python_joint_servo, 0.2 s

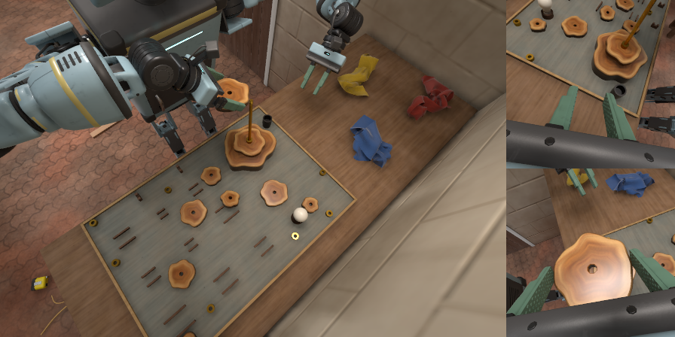R joints 140 38 -96 125 -65 43 6, 350 15 319, 12 70 -71, 99 -16 1, 102. L joints 131 83 -110 117 -53 59 -49, 415 290 203, 20 -68 -70, -96 -27 -1, 36. Torso joints 475. Base. Camera 706 -228 794, -29 29 -91, 64 76 4
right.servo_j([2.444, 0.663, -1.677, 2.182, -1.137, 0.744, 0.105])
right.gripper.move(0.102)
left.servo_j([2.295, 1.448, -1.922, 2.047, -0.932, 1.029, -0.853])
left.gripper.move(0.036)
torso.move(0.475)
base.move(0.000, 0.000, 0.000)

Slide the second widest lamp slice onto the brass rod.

right.servo_j([2.411, 0.571, -1.680, 2.081, -1.153, 0.737, 0.090])
right.gripper.move(0.092)
left.servo_j([2.295, 1.449, -1.922, 2.049, -0.933, 1.029, -0.852])
